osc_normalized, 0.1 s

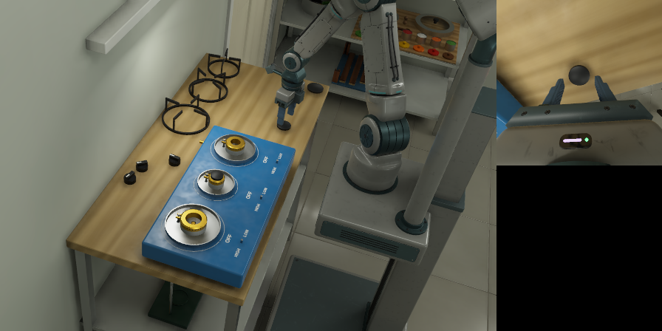R 370 -209 49, -1 0 -100, -27 -96 0, 59. Base. Camera 143 1412 1246, 15 -74 -66, -95 -29 11

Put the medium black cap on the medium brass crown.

[-0.001, -0.001, -0.036, 0.002, -0.006, 0.000, -0.08, 0.000, 0.000, 0.000]
